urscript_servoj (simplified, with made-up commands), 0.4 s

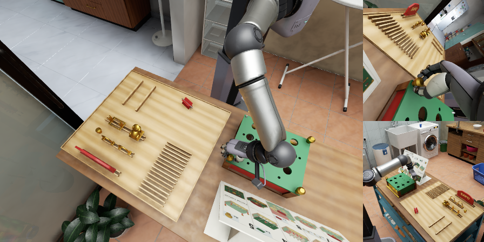R joints 118 63 27 73 102 92 -22, 376 -493 119, 0 1 -100, -93 -37 -1, 19, tips 11 22 104, 20 53 105, 5 54 105, -8 34 52. Torso joints 823. Base. Camera 466 -729 748, -43 23 -88, 51 86 -3
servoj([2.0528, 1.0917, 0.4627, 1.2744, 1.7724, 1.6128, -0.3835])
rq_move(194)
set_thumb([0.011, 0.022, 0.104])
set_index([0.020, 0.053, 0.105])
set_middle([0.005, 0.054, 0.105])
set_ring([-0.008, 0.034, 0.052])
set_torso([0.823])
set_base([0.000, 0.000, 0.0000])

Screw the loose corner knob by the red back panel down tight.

servoj([1.7418, 1.0179, 0.6175, 0.7345, 2.3593, 1.7881, 0.1132])
rq_move(243)
set_thumb([0.014, 0.034, 0.101])
set_index([0.019, 0.047, 0.104])
set_middle([0.005, 0.050, 0.104])
set_ring([-0.008, 0.034, 0.049])
set_base([0.000, 0.000, -0.0001])
